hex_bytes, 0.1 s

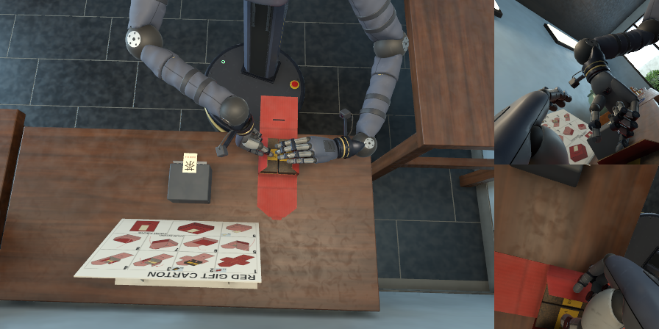R 55 1000 283, 75 57 -34, -52 82 24, 20, tips 15 22 124, 15 71 125, 6 44 74, -10 40 66, -22 39 60. L 120 962 275, -85 50 -14, 50 86 8, 96, tips 15 25 116, 21 -118 117, 4 -118 118, -12 -119 114, -28 -116 94. Camera 1075, 0 97 24, 100 0 0

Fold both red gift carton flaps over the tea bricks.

7E8806840800800800C9F80080080080080080080080080080080080080080080080880A83E800800800000800800800800800800800800800800800800800800800
